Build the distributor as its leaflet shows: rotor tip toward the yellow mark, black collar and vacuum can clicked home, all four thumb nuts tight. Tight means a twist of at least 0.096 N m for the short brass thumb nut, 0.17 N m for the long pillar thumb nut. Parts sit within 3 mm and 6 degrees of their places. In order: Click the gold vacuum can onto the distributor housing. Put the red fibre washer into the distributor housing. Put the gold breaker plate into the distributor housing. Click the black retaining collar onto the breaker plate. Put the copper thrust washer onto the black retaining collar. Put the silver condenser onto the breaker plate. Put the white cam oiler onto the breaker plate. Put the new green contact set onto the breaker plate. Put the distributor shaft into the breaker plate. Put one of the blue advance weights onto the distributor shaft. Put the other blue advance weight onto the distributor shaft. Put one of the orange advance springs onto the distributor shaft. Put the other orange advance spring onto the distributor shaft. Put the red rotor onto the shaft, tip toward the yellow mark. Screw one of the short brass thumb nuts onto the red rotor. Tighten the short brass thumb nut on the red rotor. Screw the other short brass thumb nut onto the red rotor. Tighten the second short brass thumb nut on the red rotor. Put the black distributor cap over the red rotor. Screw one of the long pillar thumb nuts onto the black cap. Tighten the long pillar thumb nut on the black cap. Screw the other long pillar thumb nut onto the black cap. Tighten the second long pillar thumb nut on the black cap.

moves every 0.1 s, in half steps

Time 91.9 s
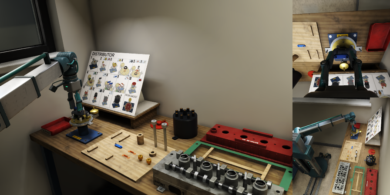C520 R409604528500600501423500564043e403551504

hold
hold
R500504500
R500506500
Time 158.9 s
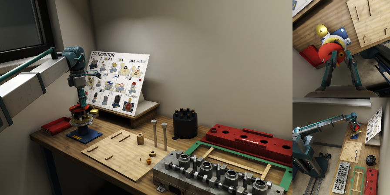C520 R418599528500600500551500414025e411546504

R500500500500380500500
hold
R500502500500508500500
R500502500500578500500
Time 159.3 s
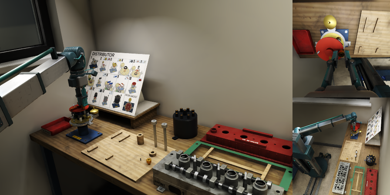C520 R418599528500600500576500435018e411546504

R500504500500628500500
R500504500500652500493
R500506500500660500504
R498506501500664500500
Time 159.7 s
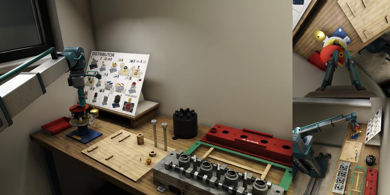C520 R418599528500600500508500400018e411546504

R498506501500664500500
R498506501500666500500
R500506503500664500500
R500506503500664500500
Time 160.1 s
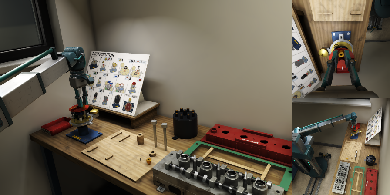C520 R418599528500600500428500430018e411546504

R500506503500664500500
R500506503500666500500
R500506503500666500500
R500506503500666500500
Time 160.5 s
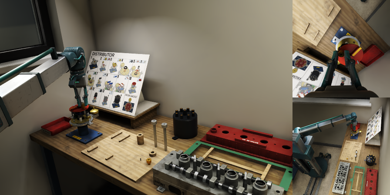C520 R418599528500600500401500511018e411546504

R498506501500664500500
R498506501500664500500
R498506501500664500500
R498506501500666500500
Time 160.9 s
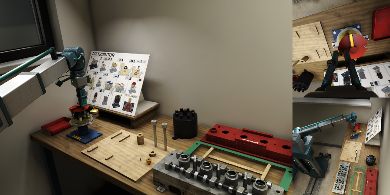C520 R418599528500600500445500584018e411546504

R500506500500666500500
R500506500500666500500
R501506502500664500500
R501506502500664500500
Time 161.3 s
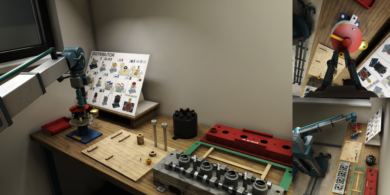C520 R418599528500600500530500596018e411546504

R500504500500664500500
R498504501500666500500
R498504501500666500500
R498504501500658500500
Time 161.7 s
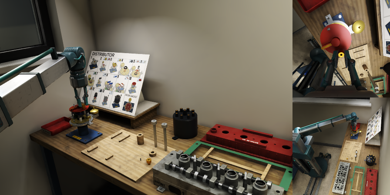C520 R418599528500600500593500538018e411546504

R500504500502616499500
R500504500500568500500
hold
R498504501500510500500
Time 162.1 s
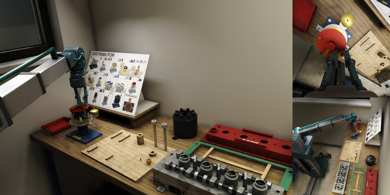C520 R418599528500600500600500499018e411546504

hold
hold
R500502503500454500510
R501500502500406500507
